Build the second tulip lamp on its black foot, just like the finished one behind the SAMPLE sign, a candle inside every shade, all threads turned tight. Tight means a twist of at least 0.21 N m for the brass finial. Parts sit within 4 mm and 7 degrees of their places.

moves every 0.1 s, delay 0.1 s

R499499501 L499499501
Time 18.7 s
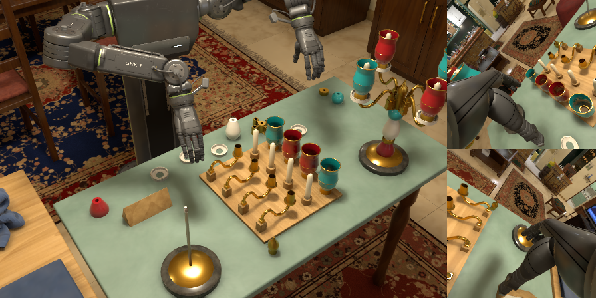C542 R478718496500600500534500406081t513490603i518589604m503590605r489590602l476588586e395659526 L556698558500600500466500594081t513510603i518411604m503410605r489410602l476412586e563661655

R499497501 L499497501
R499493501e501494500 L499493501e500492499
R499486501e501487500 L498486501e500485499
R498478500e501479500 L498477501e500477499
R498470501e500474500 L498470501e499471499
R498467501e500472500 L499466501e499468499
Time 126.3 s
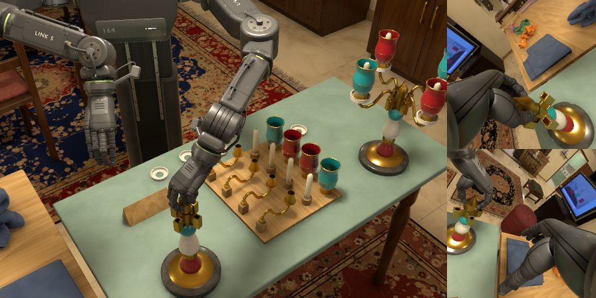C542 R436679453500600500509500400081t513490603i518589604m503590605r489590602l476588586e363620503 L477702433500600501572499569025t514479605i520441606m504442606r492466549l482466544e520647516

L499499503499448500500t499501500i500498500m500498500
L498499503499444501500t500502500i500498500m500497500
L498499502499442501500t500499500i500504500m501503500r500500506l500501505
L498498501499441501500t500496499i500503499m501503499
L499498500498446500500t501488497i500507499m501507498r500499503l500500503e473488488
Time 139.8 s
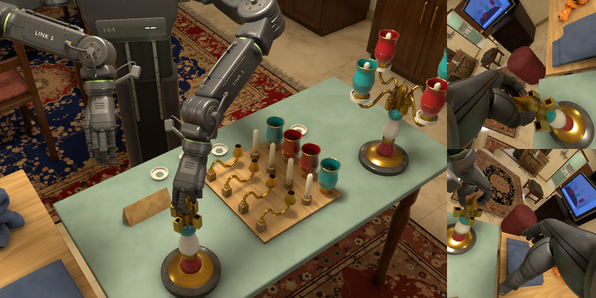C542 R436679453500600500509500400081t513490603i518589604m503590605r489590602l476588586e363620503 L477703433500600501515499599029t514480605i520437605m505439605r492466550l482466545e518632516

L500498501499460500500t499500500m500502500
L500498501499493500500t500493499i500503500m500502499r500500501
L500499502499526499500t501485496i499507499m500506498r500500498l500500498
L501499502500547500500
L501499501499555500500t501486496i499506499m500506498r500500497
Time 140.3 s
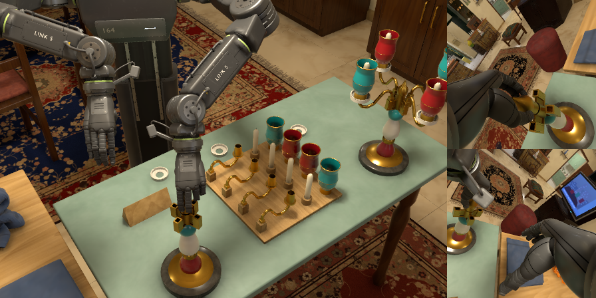C542 R436679453500600500509500400081t513490603i518589604m503590605r489590602l476588586e363620503 L477703433500600501507499600024t513476604i519439605m505441605r492466553l482467548e518633516

L501499500499558500500t501486496i500507499m500508497l501500498
L500499500499559501500t500484495i499509498m500509497r500500498
L500499501499559501500t500483494m500509497r500500498l500500498
Lt500491497i499504499m500504498r500500499l500500499
L499499502499507502500t499500500i500499500m500499500r500500501l500500501e497505498
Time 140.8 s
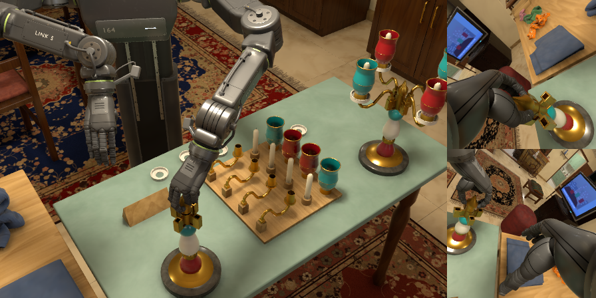C542 R436679453500600500509500400081t513490603i518589604m503590605r489590602l476588586e363620503 L477703433501600501573499568024t514477604i519440605m505441605r492467551l482467546e520646516

L499498502499474501500t500501500
L499498503500453501500t500501500i500498500m500498500
L498499503499445501500i500498500m500498500
L498499503499442501500e484463494
L498499502499441501500t499498500m500504500r500500504l500500503
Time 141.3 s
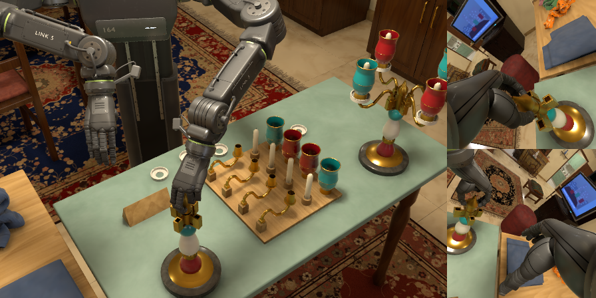C542 R436679453500600500509500400081t513490603i518589604m503590605r489590602l476588586e363620503 L477703433501600501530499595028t514478604i520437605m505438605r492467552l482467547e521635517

L499498501499441501500e468478488
L499498500t499501500m500499500
L499498500499494500500t501494499i500503500m500502499r500499500
L499498501499526499500t502486496i500507499m500506498r500500498l500500498
L501499502500547499500t502480493i499510498m500509497r500500497
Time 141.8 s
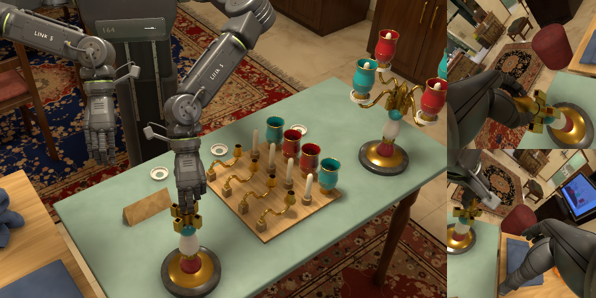C542 R436679453500600500509500400081t513490603i518589604m503590605r489590602l476588586e363620503 L476703433500600501493499600025t513477604i520439605m505440605r492466555l482467549e515630515

L501499501499555500500t502483495i499507499m500507498
L501498500499558501500t501487496i499506499m500506498r500500498l501500498
L500498500499558501500t500485496i499507499m500507498r500500498
L500498500499559501500t500483494i499508498m500508497r500500498l501500498
L499499501499540502500t500491498i500504499m500504499r500500499l500500499
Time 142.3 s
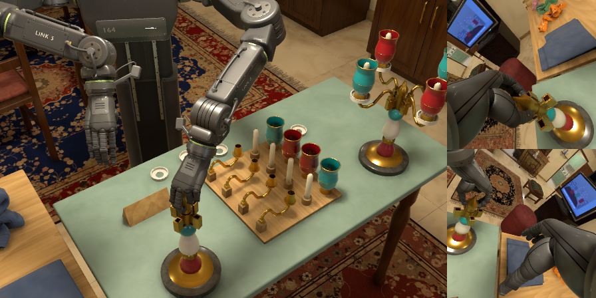C542 R436679453500600500509500400081t513490603i518589604m503590605r489590602l476588586e363620503 L477703433502600501564498577023t514476604i519439605m505441604r492467551l483467546e521643516

L499499502499507502500t499500500i500499500m500499500r500500501l500500501e498505499
L499499502499473501500t500501500m500498500
L499498502500453500500i500498500m500498500l500500501
L498499503500445501500t500500499
L498499503499443501500e485466495
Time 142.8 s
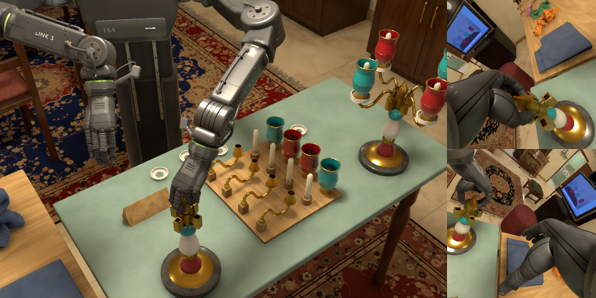C542 R436679453500600500509500400081t513490603i518589604m503590605r489590602l476588586e363620503 L477703433501600501545499589028t514478604i520437605m504439605r492467552l482467547e521637517

L498499502499442501500t499501501i500504501m501504501r499500503l500500503
L499498501499441500500t499502501m501499501
L499498500498459500500i500499500m501499500
L500498501498493499500t500493498i500502499m500503498r500499500l501500500
L500498501499526499500t501482495i499508498m500509497r500500498l500500498
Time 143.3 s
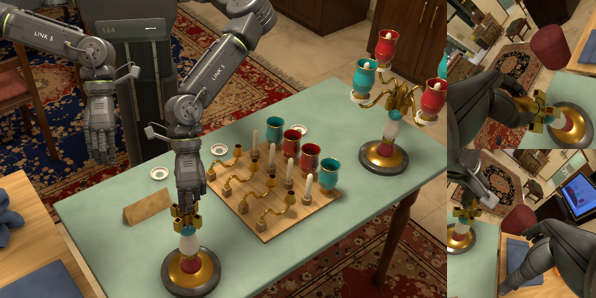C542 R436679453500600500509500400081t513490603i518589604m503590605r489590602l476588586e363620503 L476703433500600500484500599028t513479604i520439605m505439605r491466555l482467550e514630514

L501499502500547500500t502478493i499511498m499511497
L501499501500555500500i499510498r500500498l500500498
L501499501499558501500m500510497r500500498l501500498
L500498500499559501500t500482494r500500498
L500498501499560501500r500500498l501500498
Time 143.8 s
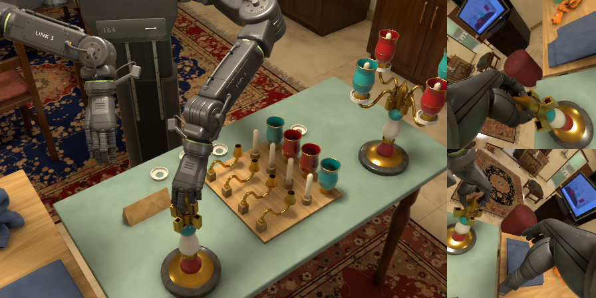C542 R436679453500600500509500400081t513490603i518589604m503590605r489590602l476588586e363620503 L477703433502600501557498582023t514476604i520440605m505441605r492467552l483467547e522639517

L500498501499541502500t500491498i499505499m500505499r500500499l500500499
L499499502498507502500t500499500i500499500m499500500r500500501l500500501e498505498
L499499502499474501500t500501500m499499500
L499499503499453500500i500498500m500498500
L499499503500445501500t500501500i500498500m500498500
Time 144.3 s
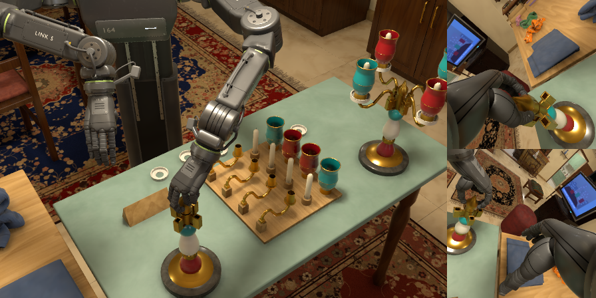C542 R436679453500600500509500400081t513490603i518589604m503590605r489590602l476588586e363620503 L477703433501600501558499582027t513478604i520438605m504439605r492467552l482467547e521641517

L498499502499442501500
L498498501499441501500t499499500i500501500m501504500r500500503l500500503e478476492
L499498501499441500500i500501500
Lm501502500
L500498501498493500500t501493498i499503499m500502499r500499500
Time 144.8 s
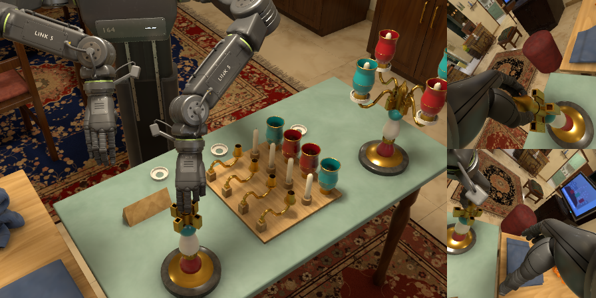C542 R436679453500600500509500400081t513490603i518589604m503590605r489590602l476588586e364620503 L477703433500600501486499599027t512479605i520438605m506440605r492467555l482467550e515631514

L500499501499526500500t502485496i499507499m499505498r500500498l500500498
L500499502500547500500t503482494i499508498m499507497l501500498
L500499501500556500500t502485496i500506499m500506498r500500497
L500498500499558501500i500508499l501500498
L500498500499558501500t501485495i499509498m500508497r500500498
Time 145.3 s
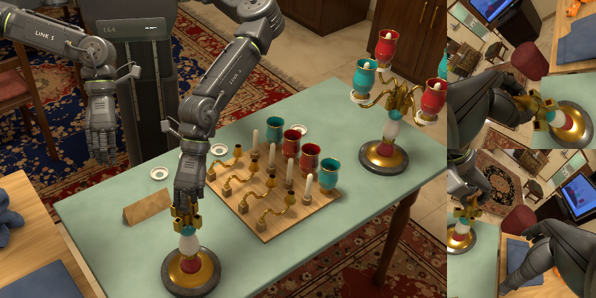C542 R437679453500600500509500400081t513490603i518589604m503590605r489590602l476588586e364620503 L477703433501600502537498593023t513476604i520439605m505441605r492466552l483467548e521637517

L500498501498559501500t502482494i499510498r500500498l500500498
L499498502498550501500i499509498r500500498l500500498
L498498502498534502500t501481494i499510498m500509498r500500498
Lr500500498l500500498
L498498503
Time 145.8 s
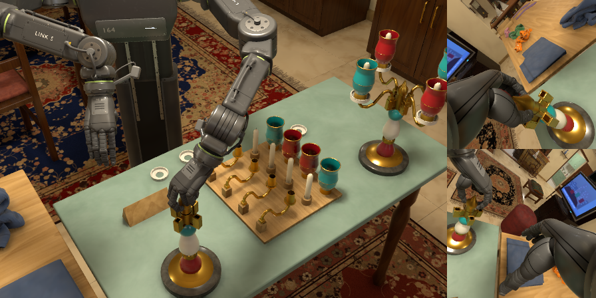C542 R436679453500600500509500400081t513490603i518589604m503590605r489590602l476588586e363620503 L477703433499600500582500557023t513476604i520440605m505442605r492467549l482467545e518648515

hold
hold
Lr500499499l500499499
L498499503500497499500t501485495i499507498m500506497
L499499502500482499500t500495499i500502500m500502500l501500500e508489503
L499499502500465499500t500501500i500499500m500499500r500501501l500501501
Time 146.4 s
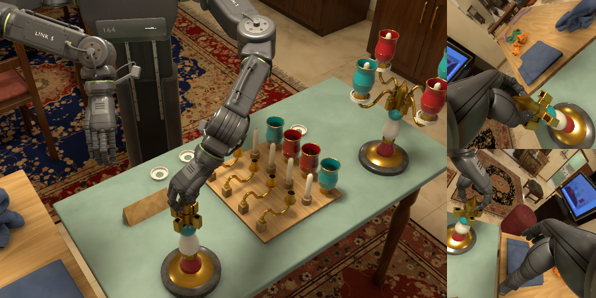C542 R436679453500600500509500400081t513490603i518589604m503590605r489590602l476588586e363620503 L477703433499600500583501556023t512476604i520440605m505441605r492466548l482466543e518648515

L499499502500451499500t501501500i500498500m500499500
L499499502500444500500t501501500i500498500m500498500
L498499502499442501500t501502500i500498500m500498500e488457496
L498499501499442501500t501500500i500503500m501503500r500499507l501500506e481470493
L498498501499442500500t501500500i500505500m501505500
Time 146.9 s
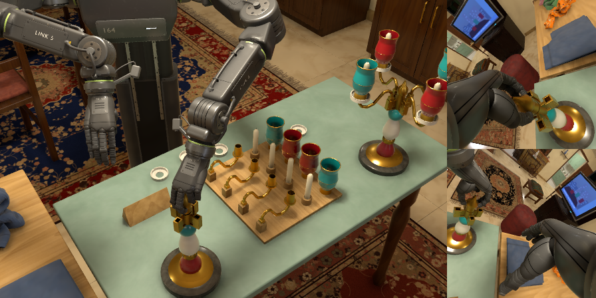C542 R436679453500600500509500400081t513490603i518589604m503590605r489590602l476588586e363620503 L477703433500600501530499595029t512479604i520437605m505439605r492467549l482467544e519633516

L499498500499447500500
L500498500498476499500t501497500i500501500m500502499
L501499501498510499500t501489498i499503499m499505498r500500499l500500499
L501499502499539499500t502480494i499507498m499508497r500500497l500500498
L501499502500552500500t503478493i499509498m500509497
